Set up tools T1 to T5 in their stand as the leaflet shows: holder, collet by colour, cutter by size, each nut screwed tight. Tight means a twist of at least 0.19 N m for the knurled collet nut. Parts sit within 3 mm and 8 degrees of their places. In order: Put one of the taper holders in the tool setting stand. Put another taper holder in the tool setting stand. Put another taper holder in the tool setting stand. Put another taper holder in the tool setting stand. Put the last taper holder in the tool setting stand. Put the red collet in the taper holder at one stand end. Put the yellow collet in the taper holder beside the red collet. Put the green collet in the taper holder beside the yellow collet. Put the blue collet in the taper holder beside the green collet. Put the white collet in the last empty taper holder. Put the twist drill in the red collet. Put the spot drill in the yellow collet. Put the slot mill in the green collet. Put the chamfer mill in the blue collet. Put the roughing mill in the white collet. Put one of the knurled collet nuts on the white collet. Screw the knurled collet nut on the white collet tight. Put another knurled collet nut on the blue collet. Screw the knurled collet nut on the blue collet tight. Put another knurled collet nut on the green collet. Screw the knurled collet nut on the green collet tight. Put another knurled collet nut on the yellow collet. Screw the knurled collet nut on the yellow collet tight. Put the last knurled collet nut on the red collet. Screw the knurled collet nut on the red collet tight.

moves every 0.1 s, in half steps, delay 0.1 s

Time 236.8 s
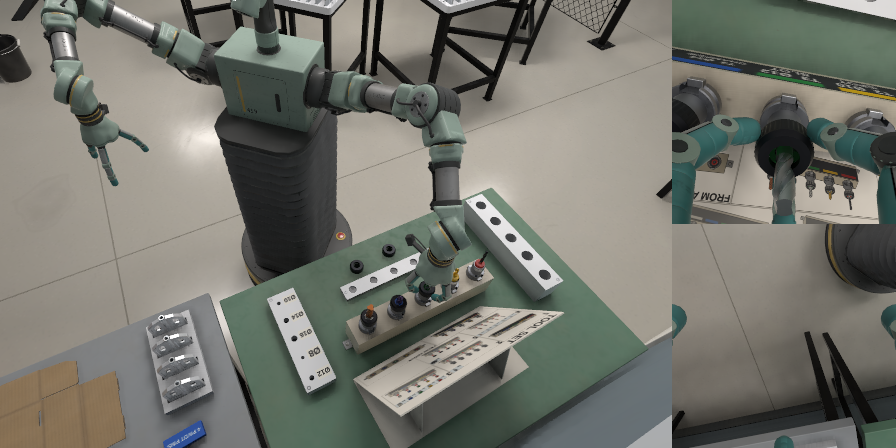C553 R344701457500600500595500468142t500418647i571541647m429541647e329614520 L560726368500600500549500587039t500527647i523486647m475486647e555634431

L500498503500628500500t500495498i495503498m506503498
L500498503500634500500t500491497i491506496m512506496
L499496501500636500500t500488496i487508494m515509494
L499496501500636500500m514507494
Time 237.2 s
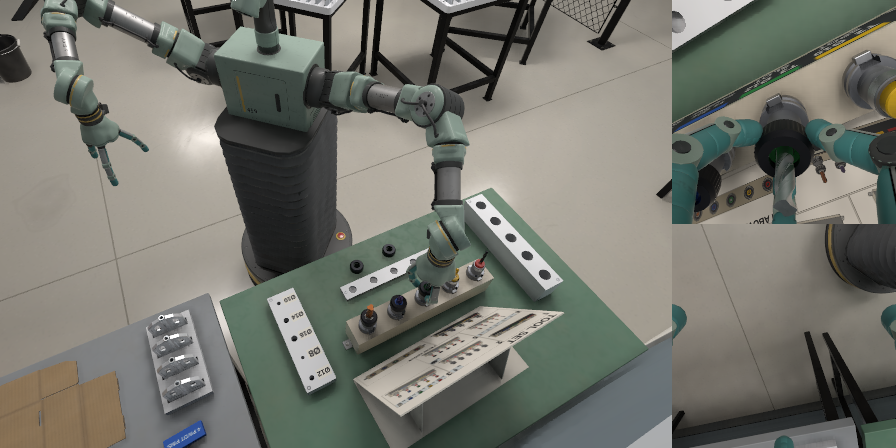C553 R344701457500600500595500468142t500418647i571541647m429541647e329614520 L560727369500600500595500530035t500525646i522487646m477487646e558636432

L497496503500636500500e514518503
L497496503500636500500
L497496503500636500500
L497496503500636500500
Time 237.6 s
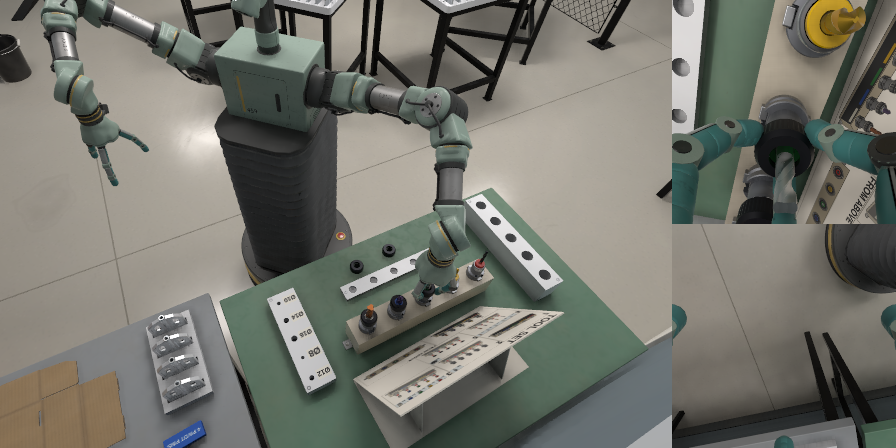C553 R344701457500600500595500468142t500418647i571541647m429541647e329614520 L560727368500600500587500451035t500525646i522487646m477487646e561638433

L497496503500636500500
L499496504500636500500
L499496504500638500500
L499496504500636500500
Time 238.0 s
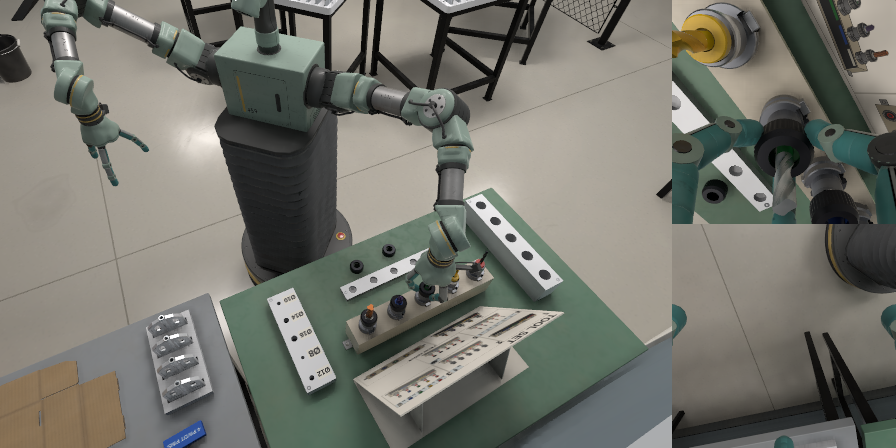C553 R344701457500600500595500468142t500418647i571541647m429541647e329614520 L560727368500600500523500403035t500525646i522487646m478487646e562640434

L497496503500636500500
L499496504500636500500e507514502
L499496504500636500500
L499496504500636500500
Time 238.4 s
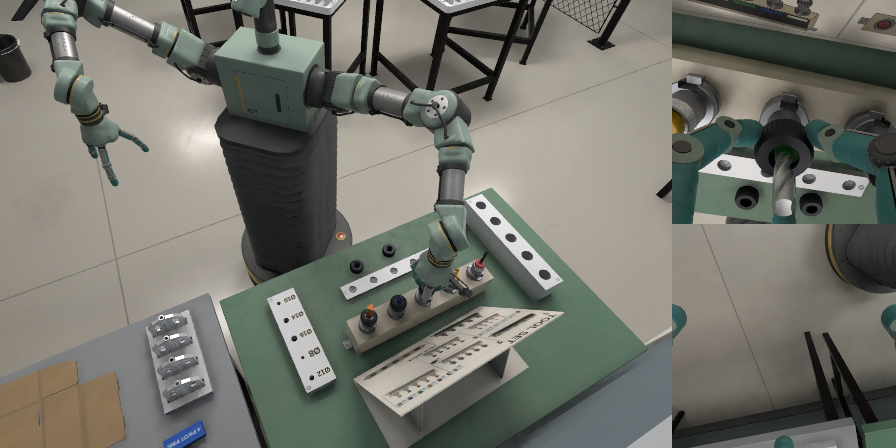C553 R344701457500600500595500468142t500418647i571541647m429541647e329614520 L560727368500600500444500417035t500525646i522487646m478487646e564642435

L499496504500636500500
L499496504500636500500
L499496504500636500500
L499496504500636500500
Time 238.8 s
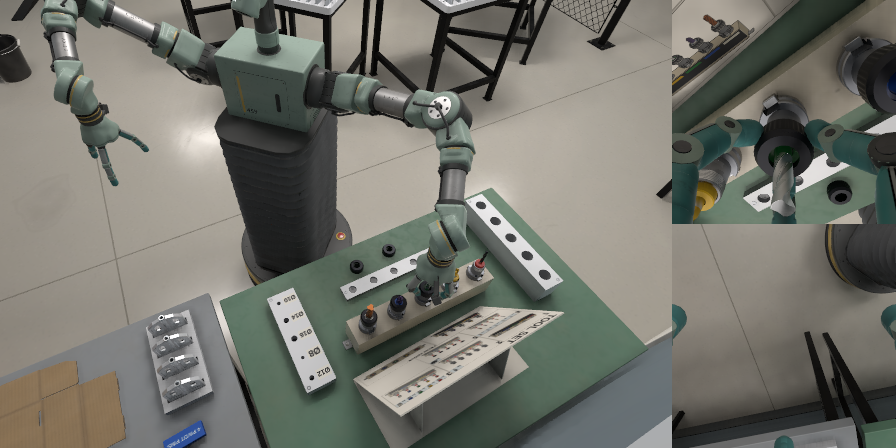C553 R344701457500600500595500468142t500418647i571541647m429541647e329614520 L560727368500600500401500484035t500525646i522487646m478487646e565643435

L499496504500636500500
L499496504500630500500e501510496
L499496504501592499500
Li488509495m512508495
